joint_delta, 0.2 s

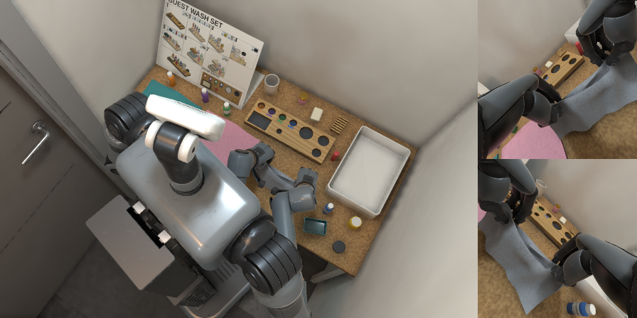R joints -10 33 -47 114 -4 -50 33, 392 -93 96, -1 0 -100, 91 42 0, 2, tips 19 43 120, 25 62 125, 6 61 126, -13 54 121. L joints -16 20 -54 109 -35 -65 66, 355 50 96, 0 0 -100, -100 -8 0, 3, tips 18 -46 119, 25 -65 125, 6 -67 124, -14 -62 122. Torso joints 855. Base. Camera -42 -244 1408, 25 26 -93, 73 -69 0

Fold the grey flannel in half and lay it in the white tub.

R503507503531509471497498t502524488i498478491m500485493r500499499 L497503501535508475479497t503480490i498524491m500506498r500502499 B500500500
